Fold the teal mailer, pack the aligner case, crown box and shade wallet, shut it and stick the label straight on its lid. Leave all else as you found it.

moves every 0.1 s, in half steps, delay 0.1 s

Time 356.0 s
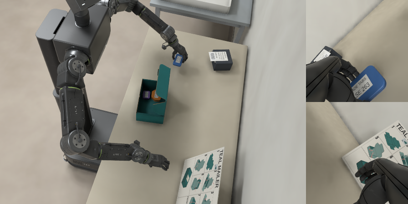C557 R529869394514599492599487511062t512502605i518577605m503577605r490577602l477575592e439787383 L558876571498600494406500534049t512491604i518429605m503429605r489430603l477433592e477805618

L400514403483540503500
L400512405481540505500
L397512409477538504500
L402508416475534504500
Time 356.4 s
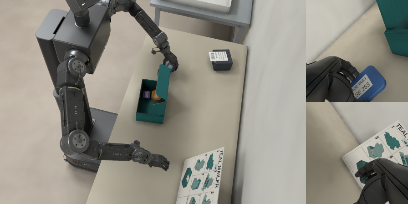C557 R529869394514599492599487511062t512502605i518577605m503577605r490577602l477575592e439787383 L542879555494599487415502553049t512491604i518429605m503429605r489430603l477433592e474806619

L426504440481524503500
L457502467488514502500
hold
hold
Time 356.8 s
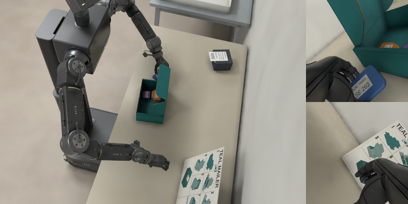C557 R529869394514599492599487511062t512502605i518577605m503577605r490577602l477575592e439787383 L530880544490597478424507565049t512491604i518429605m503429605r489430603l477433592e473806619

hold
L498498500
R498494502 L498494500
R498482502e502484500 L498482500e504484499
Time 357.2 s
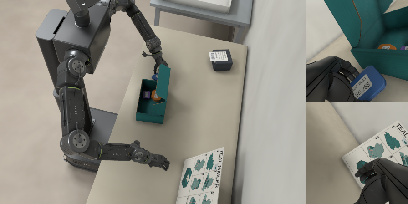C557 R529869394514599492599487511062t512502605i518577605m503577605r490577602l477575592e439787383 L529880543490597477425508565049t512491604i518429605m503429605r489430603l477433592e473806619

R498464502e502466500 L498464500e504466499
R498446502e502450500 L498446500e502448500
R498434502e500440498 L498434502e502440502
R498434502e500440498 L498434502e502440502
